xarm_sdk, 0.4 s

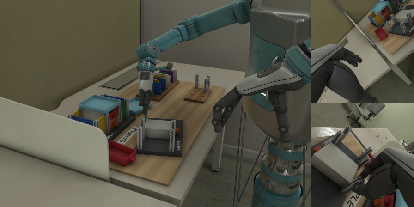R 487 -125 841, 4 11 -99, 24 96 12, 2, tips 15 36 124, 16 59 125, 7 45 62. L 329 362 1022, 0 0 -100, -87 50 0, 96, tips 15 12 123, 21 -106 124, 4 -106 125. Base. Camera 561 808 1278, -11 -91 -40, -99 11 2
right.set_servo_cartesian([486.5, -124.9, 841.0, 173.4, 0.6, 166.1])
right.set_gripper_position(15)
right.move_thumb(15.1, 35.7, 123.8)
right.move_index(15.6, 59.5, 125.2)
right.move_middle(6.7, 45.3, 62.5)
left.set_servo_cartesian([328.5, 361.8, 1021.7, 179.8, -0.1, -120.1])
left.set_gripper_position(850)
left.move_thumb(15.2, 12.0, 123.1)
left.move_index(21.2, -105.7, 124.2)
left.move_middle(4.1, -106.2, 125.3)
base.move(0.0, 0.0, 0.0)

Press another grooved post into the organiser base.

right.set_servo_cartesian([486.7, -124.9, 840.5, 173.4, 0.6, 166.0])
right.set_gripper_position(71)
right.move_thumb(15.4, 29.6, 123.9)
right.move_index(15.5, 65.2, 125.3)
right.move_middle(6.7, 45.3, 63.4)
left.set_servo_cartesian([328.7, 361.8, 1021.5, 179.7, -0.1, -120.1])
base.move(0.1, 0.0, 0.0)
